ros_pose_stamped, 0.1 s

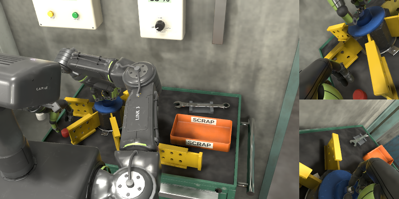R 525 5 1065, 1 0 -100, 39 -92 0, 6, tips 17 32 106, 18 63 108, 7 43 74, -10 40 66, -22 39 59. L 434 150 1016, 1 0 -100, -97 24 -1, 42, tips 15 -18 124, 24 -76 125, 6 -75 125, -10 -40 66, -22 -39 59. Base. Camera -324 -349 1762, 77 18 -62, 18 -98 -6
right_pose: {position: {x: 0.5252, y: 0.0050, z: 1.0647}, orientation: {x: -0.980, y: -0.199, z: -0.006, w: 0.001}}
right_gripper: {position: 0.0059}
right_thumb: {thumb_x: 0.0175, thumb_y: 0.0324, thumb_z: 0.1063}
right_index: {index_x: 0.0178, index_y: 0.0634, index_z: 0.1083}
right_middle: {middle_x: 0.0066, middle_y: 0.0431, middle_z: 0.0737}
right_ring: {ring_x: -0.0101, ring_y: 0.0405, ring_z: 0.0659}
right_little: {little_x: -0.0217, little_y: 0.0395, little_z: 0.0592}
left_pose: {position: {x: 0.4337, y: 0.1497, z: 1.0159}, orientation: {x: -0.618, y: 0.787, z: -0.003, w: 0.003}}
left_gripper: {position: 0.0423}
left_thumb: {thumb_x: 0.0151, thumb_y: -0.0182, thumb_z: 0.1241}
left_index: {index_x: 0.0237, index_y: -0.0757, index_z: 0.1248}
left_middle: {middle_x: 0.0059, middle_y: -0.0754, middle_z: 0.1250}
left_ring: {ring_x: -0.0098, ring_y: -0.0399, ring_z: 0.0660}
left_little: {little_x: -0.0217, little_y: -0.0394, little_z: 0.0592}
base: {forward: 0.0000, left: 0.0000, turn_left: 0.000}

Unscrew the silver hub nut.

right_pose: {position: {x: 0.5249, y: 0.0047, z: 1.0645}, orientation: {x: -0.974, y: -0.225, z: -0.005, w: 0.001}}
right_gripper: {position: 0.0000}
right_thumb: {thumb_x: 0.0175, thumb_y: 0.0364, thumb_z: 0.1033}
right_index: {index_x: 0.0188, index_y: 0.0564, index_z: 0.1043}
right_middle: {middle_x: 0.0066, middle_y: 0.0435, middle_z: 0.0735}
right_ring: {ring_x: -0.0101, ring_y: 0.0405, ring_z: 0.0639}
right_little: {little_x: -0.0213, little_y: 0.0394, little_z: 0.0585}
left_pose: {position: {x: 0.4335, y: 0.1485, z: 1.0162}, orientation: {x: -0.617, y: 0.787, z: -0.002, w: 0.003}}
left_gripper: {position: 0.0422}
left_thumb: {thumb_x: 0.0152, thumb_y: -0.0185, thumb_z: 0.1240}
left_index: {index_x: 0.0237, index_y: -0.0755, index_z: 0.1247}
left_ring: {ring_x: -0.0099, ring_y: -0.0398, ring_z: 0.0660}
left_little: {little_x: -0.0217, little_y: -0.0396, little_z: 0.0591}
